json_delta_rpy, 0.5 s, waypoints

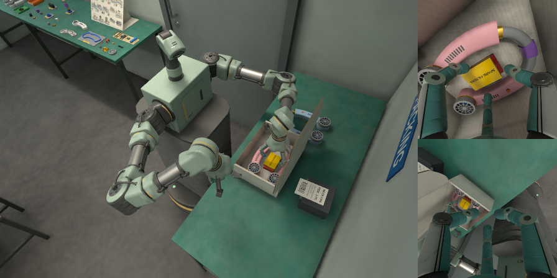R 434 -229 245, 8 34 -94, -99 -11 -12, 31, tips 0 -26 144, 20 11 143, -19 11 144. L 508 41 60, 0 0 -100, 1 100 0, 73, tips 0 43 146, 40 -22 146, -40 -22 146. Base. Camera 688 -555 1038, -41 42 -81, 81 58 -10

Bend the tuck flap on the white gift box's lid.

{"right": {"position": {"x": 82.2, "y": 50.1, "z": 59.6}, "rotation": {"roll": 21.6, "pitch": -5.2, "yaw": 6.2}, "grip": 0.32, "thumb": {"thumb_x": 0.0, "thumb_y": -5.0, "thumb_z": 2.0}, "index": {"index_x": 7.0, "index_y": 4.0, "index_z": 3.0}, "middle": {"middle_x": -8.0, "middle_y": 4.0, "middle_z": 3.0}}, "left": {"position": {"x": -4.0, "y": 11.1, "z": 88.2}, "rotation": {"roll": -2.2, "pitch": -5.0, "yaw": -10.9}, "grip": 0.53, "thumb": {"thumb_x": 0.0, "thumb_y": 2.2, "thumb_z": 0.2}, "index": {"index_x": -0.1, "index_y": -0.7, "index_z": 0.0}, "middle": {"middle_x": 0.1, "middle_y": -0.7, "middle_z": 0.0}}, "base": {"forward": 0.6, "left": 0.5, "turn_left": 0.0}}
